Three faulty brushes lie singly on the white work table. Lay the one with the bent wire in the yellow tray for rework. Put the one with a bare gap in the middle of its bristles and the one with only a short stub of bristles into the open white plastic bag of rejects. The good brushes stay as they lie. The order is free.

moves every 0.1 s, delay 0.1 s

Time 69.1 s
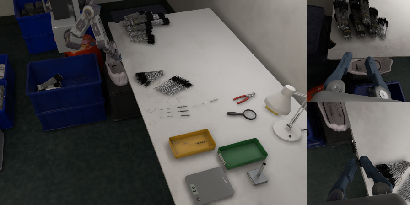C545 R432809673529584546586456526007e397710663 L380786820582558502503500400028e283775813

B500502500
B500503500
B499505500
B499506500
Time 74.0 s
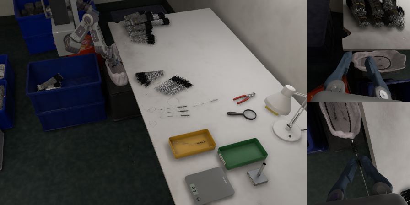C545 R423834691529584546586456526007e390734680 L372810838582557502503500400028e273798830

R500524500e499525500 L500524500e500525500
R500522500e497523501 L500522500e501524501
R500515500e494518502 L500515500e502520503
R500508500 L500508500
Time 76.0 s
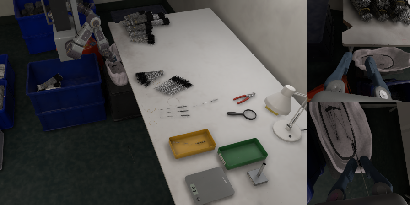C545 R413859736537582544584450523007e388752709 L372819838582557502503500400028e274808831

R491512536500501498500e505515513
R491512538500501498500e507518513
R491514539500501498500e509522514
R492516540500501498500e510527516
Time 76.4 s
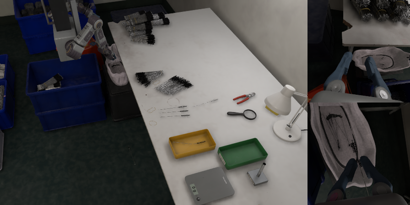C545 R410864750539581544583448522007e390759713 L372819838582557502503500400028e274808831

R492519541500501498500e512533516
R492527541e517543514
R494535540499500501500e521553511
R497544534497500503500e523560505
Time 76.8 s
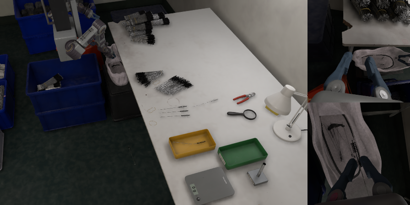C545 R408873765540581543582447521007e396773718 L371819838582557502503500400028e274808831

R500550528497499506500e522566500
R503553522496499507500e518567495
R504552519497498507500e511565492
R504550516497498506500e503561494
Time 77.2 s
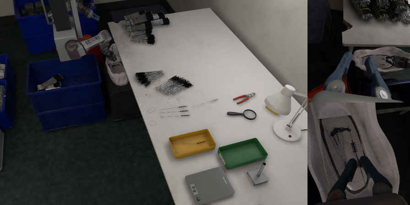C545 R409891775534585540586455524007e402796718 L372819838582557502503500400028e274808831

R503546514497498505500e496556496
R503541513497498505500e491550497
R503536511498499505500e488544498
R502530508498499504500e486535500
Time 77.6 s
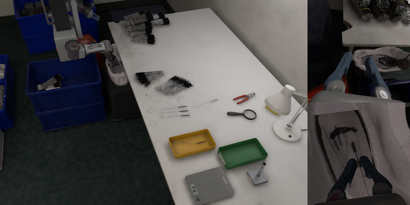C545 R410906780527589537589462526007e400815717 L372819838582557502503500400028e274808831

R502522506499499502511e487525502
R501513504
R501506502500499500500
hold
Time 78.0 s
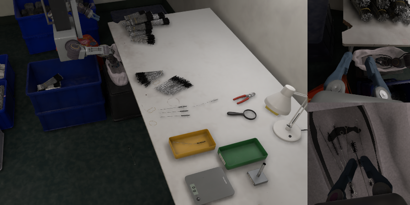C545 R410912782525590536589464527013e396821718 L371819838582557502503500400028e274808831

hold
hold
hold
hold
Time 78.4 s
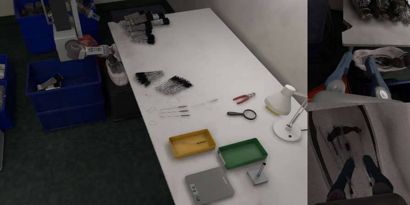C545 R410912782525590536589464527018e396821718 L372819838582557502503500400028e274808831

hold
hold
hold
hold
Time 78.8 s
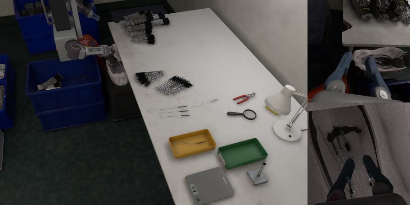C545 R410912782525590536589464527018e396821718 L372819838582557502503500400028e274808831

hold
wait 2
R499490496501500499500
R499480492502499498500
R499471488503499497500
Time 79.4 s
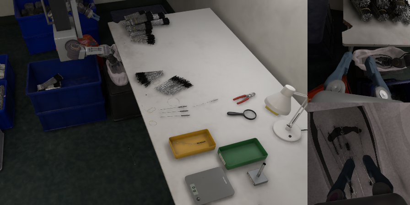C545 R410908781526589538589463527018e399819716 L371819838582557502503500400028e274808831

R499467486503499496500
R498462485504498496500
R498459484504498495500
R498456482504498495500
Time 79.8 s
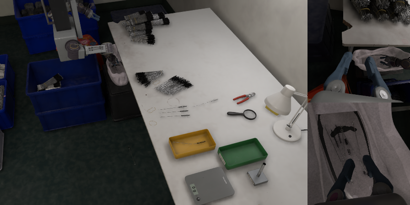C545 R409895775530586542586457527018e407808709 L372819838582557502503499400028e274808831

R498453480504498495500
R498451478505498495500
R499450473505498494500
R500454464504499495500
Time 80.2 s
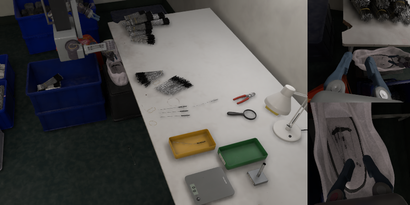C545 R408878767534581548582450526018e412796700 L372819838582557502503499400028e274808831

R502461454502500497506
R505473445500500500500
R507484439498501502500
R508494436497501503500
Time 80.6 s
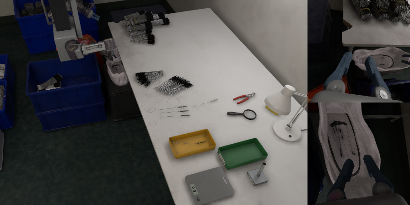C545 R409867749535580549581448526024e415786682 L372819838582557502503499400028e274808831

R508499436496501503500
R508501438496501503500
R507502440496501503500e482504429
R507502442496501503500
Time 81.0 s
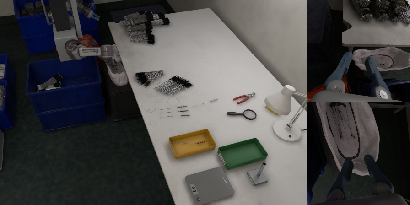C545 R412866727533583545583452527024e411784657 L372819838582557502503499400028e274808831

R507502444497502503500
R507502446497502503500
R506502448497501503500
R506502449497501503500
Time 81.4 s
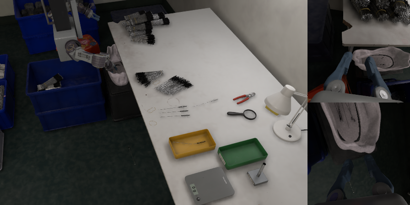C545 R414867707531586541586456527024e398787633 L372819838582557502503499400028e274808831

R506503450497501503500
R505505449497501503500
R504509449497501503500
R500517448496501503500
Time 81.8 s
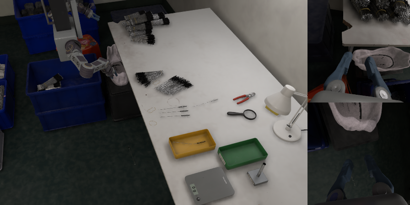C545 R416868689529588539587459528024e378797618 L372819838582557502503499400028e274808831

R496528448495502504500
R491540453495503506500e468520492
R487548461494504507500e486507497
R486550472494504507500
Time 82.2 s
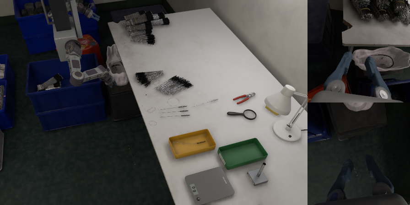C545 R413880673524591534590467527024e365806614 L371819838582557502503499400028e274808831

R486547482494503506500
R486542487495503505500
R487539489495503504500
R487537490496503504500
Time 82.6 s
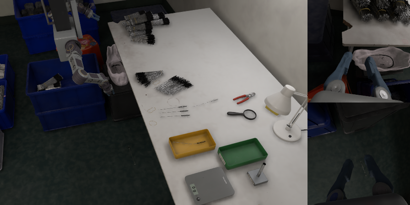C545 R408896667518595527593475525024e376801617 L372819838582557502503500400028e274808831

R488536491496502504500
R487537493496502505500
R487539493496502505500
R485542492496503505500
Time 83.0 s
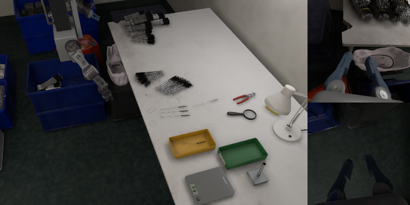C545 R404910664513597521595482524024e391802627 L372819838582557502503500400028e274808831

R484545491496503505500
R482549490495503506500
R481552489495503507500
R480553490495504507500
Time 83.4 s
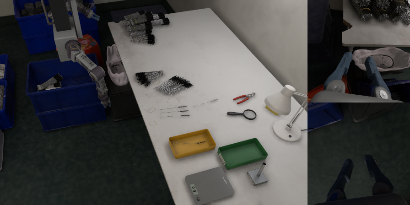C545 R398928661507599516597490521024e399814637 L372819838582557502503500400028e274808831

R481552490495504507500
R482547491495503506500
R485539492496502505500
R491524494497502503500
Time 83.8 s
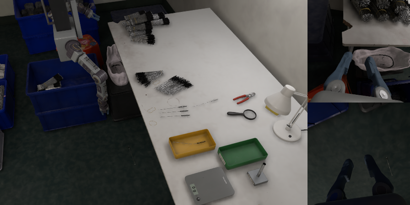C545 R392945658499599510598499517024e397830646 L372819838582558502503500400028e274808831

hold
hold
hold
hold
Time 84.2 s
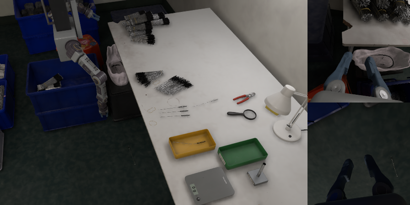C545 R391948657498600509599500516024e397832647 L372819838582557502503500400028e274808831

hold
R500503500 L500503500
R500509500e499509499 L500509500e500508500
R500516500e499516499 L500516500e500516500
R499522500e499522499 L500522500e500523500
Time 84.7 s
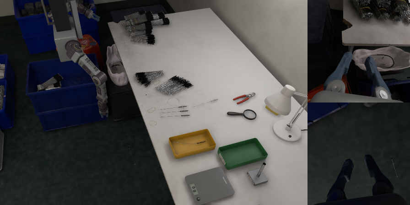C545 R391951657498600509599500516024e396835648 L372822838582558502503499400028e274811831

R500528500e498527502 L500527500e499525499
R500530500e498530503 L500530500e498526498
R500528500e499528502 L500528500e499526499
R500525500e500525500 L500526500e500525500
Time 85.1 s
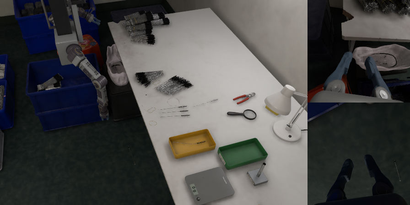C545 R391961657498600509599500516024e396845648 L372832838582557502503500400028e273820830

R500525500e500525500 L500525500e500525500
R500525500e500525500 L500525500e500525500
R500524500e500524499 L500524500e500525501
R500524500e500524499 L500524500e501525501
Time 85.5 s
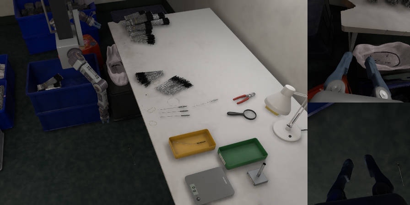C545 R391970657498600509599500516024e396854648 L372841838582557502503500400028e273829830

R500524500e500524500 L500524500e500524500
R500524500e500524500 L500524500e500524500
R500524500e500524500 L500523500e500524500
R500524500e500524500 L500524500e500524500
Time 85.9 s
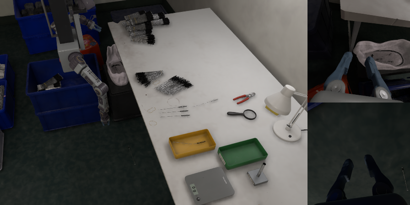C545 R391979657498600509599500516024e395863648 L372850838582557502503500400028e273838830

R500523500e501523500 L500523500e500524500
R500524500e501524500 L500524500e500524500
R500523500e501523499 L500523500e501524501
R500520500e502520497 L500520500e502523502
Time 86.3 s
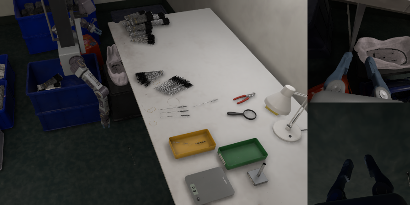C545 R391987657498600509599500516024e396872648 L372858838582557502503500400028e273846830

R500513500e502514496 L500513500e502518502
L500507500
R500502500
hold
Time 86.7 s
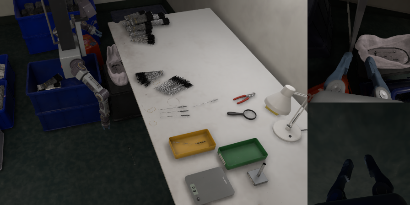C545 R391990657498600509599500516024e396875647 L372862838582557502503500400028e274851831

hold
R500501500
B501497501
B503489504
B506478508
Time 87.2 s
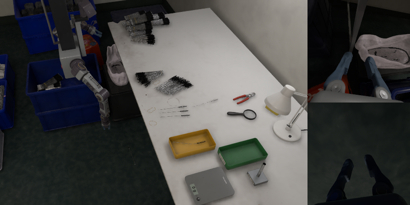C545 R391991657498600509599500517024e398875646 L372861837582558503503500400028e274851829

B509467511
B512458514
B514450517
B516444519
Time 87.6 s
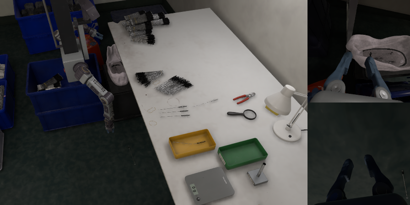C545 R405991643498600509598500521024e411875634 L377862823582557506507500400028e280851811

B518441521
B518439522
B518438522
B518440521
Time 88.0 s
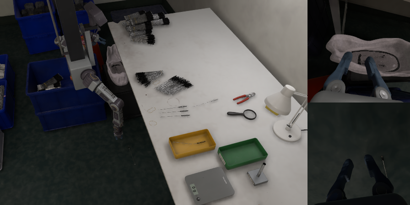C545 R426991625497600509596500527024e433875616 L387862803581557511514500401028e290851785

B516444519
B514449517
B512457515
B510466513
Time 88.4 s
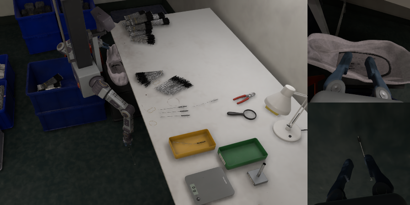C545 R445991610497600508595500532024e452875602 L396862785580557516519499402028e300851763

B507475509
B504486505
hold
hold
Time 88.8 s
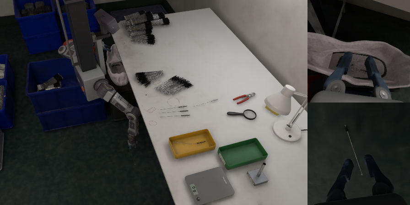C545 R452990606497600508594500534024e458875598 L399862780580557517521499402028e304851756

R490508513499500500500 B500500500
R486516520
R483524526498499499500
R481529530497499498500
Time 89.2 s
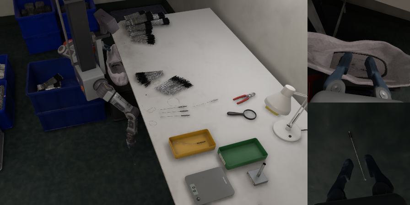C545 R447995612497600507594501534024e456880603 L399862781580557517521499402028e304851756

R481531529
R485529522498500499500
R493522512498500499500
R498515504
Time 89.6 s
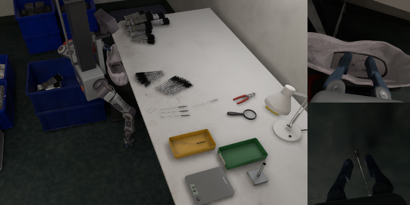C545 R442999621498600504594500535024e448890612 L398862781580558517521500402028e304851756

R501508501
hold
hold
R499500501
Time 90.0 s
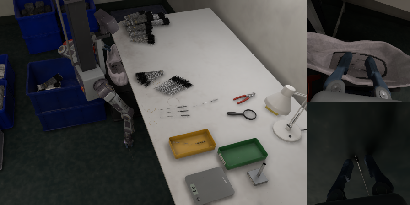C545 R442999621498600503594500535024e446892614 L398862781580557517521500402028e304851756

hold
R500500499500500500484
R498502497500499500500
R496503495500498500500
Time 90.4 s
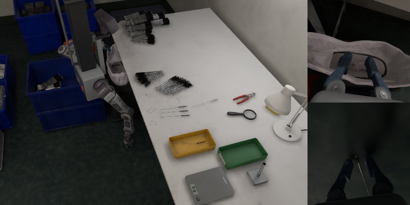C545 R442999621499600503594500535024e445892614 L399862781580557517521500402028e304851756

R496503496
hold
hold
hold
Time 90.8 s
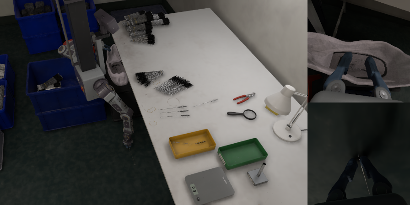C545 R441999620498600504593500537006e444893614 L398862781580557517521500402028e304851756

R500500500
R499502500
R499505499
R500507500
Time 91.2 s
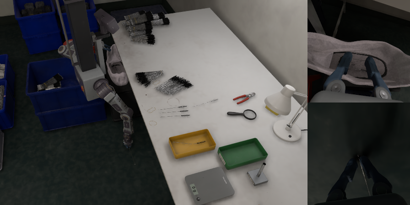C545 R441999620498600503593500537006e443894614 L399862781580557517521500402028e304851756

R500507500
R499499500
R496498499
hold
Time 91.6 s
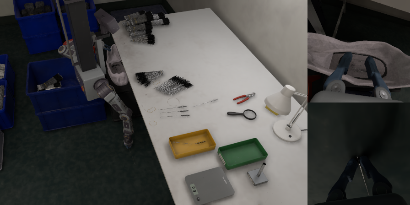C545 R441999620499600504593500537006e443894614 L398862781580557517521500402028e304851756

hold
hold
hold
R500501500
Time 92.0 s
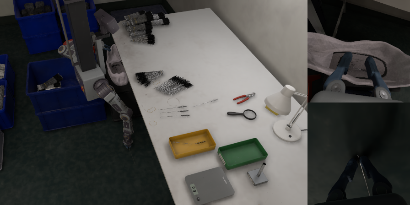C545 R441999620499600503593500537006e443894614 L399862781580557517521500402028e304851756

R500502500
hold
hold
hold
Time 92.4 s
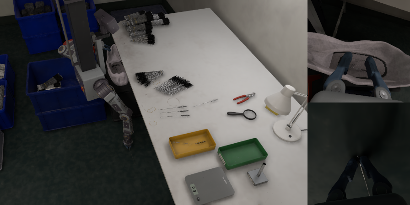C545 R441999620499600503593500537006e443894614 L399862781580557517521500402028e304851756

hold
hold
R500503500
R500505500
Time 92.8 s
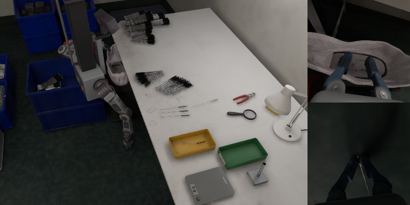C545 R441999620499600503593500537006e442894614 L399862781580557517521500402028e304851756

R500506500
R499506500
hold
hold
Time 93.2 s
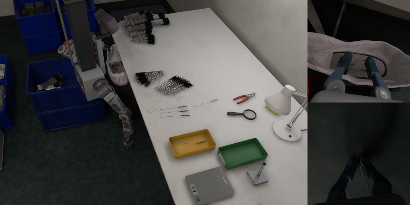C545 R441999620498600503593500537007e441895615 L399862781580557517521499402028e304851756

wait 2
R499500500
R499494500
R499485500
R500476500
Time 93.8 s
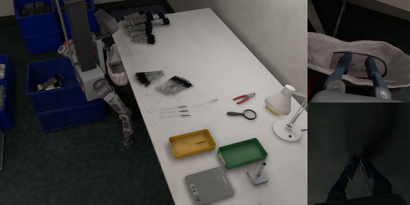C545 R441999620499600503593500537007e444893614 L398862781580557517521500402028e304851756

R501468499
R501464500
R500473501
R499486501500500500500
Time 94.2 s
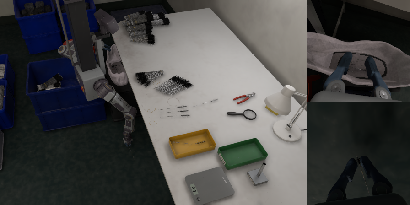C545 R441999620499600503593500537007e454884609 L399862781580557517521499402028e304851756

hold
hold
hold
hold
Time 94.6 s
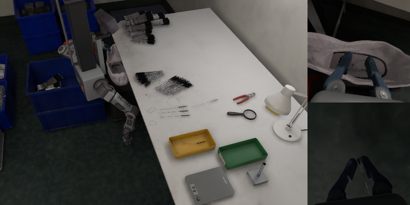C545 R440997620499600503593500537007e455883609 L398862781580557517521500402028e304851756

hold
R501500500
R501501500
hold
hold
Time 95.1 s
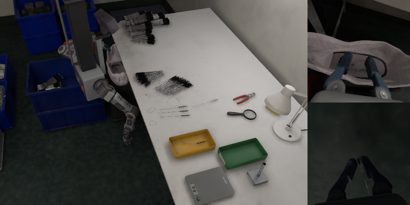C545 R441997620499600503593500537007e455883609 L398862781580557517521500402028e304851756

hold
R510496488
R521493475
R532490462
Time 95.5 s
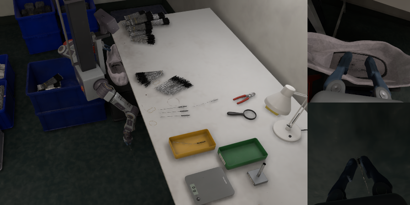C545 R444996616499600503593500537007e456881607 L398862781580557517521500402028e304851756

R536488456
R535488458
R529490464
R518494479
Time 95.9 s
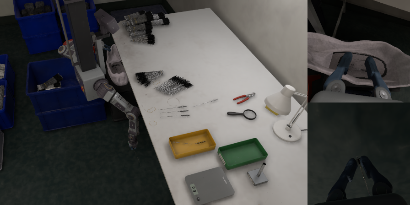C545 R456992601499600503593500537007e458876599 L399862781580557517521499402028e304851756

R508497490
hold
hold
hold
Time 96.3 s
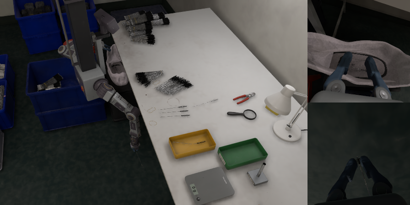C545 R458991599499600503593500537007e458875598 L398862781580557517521500402028e304851756

hold
hold
R499501501
hold
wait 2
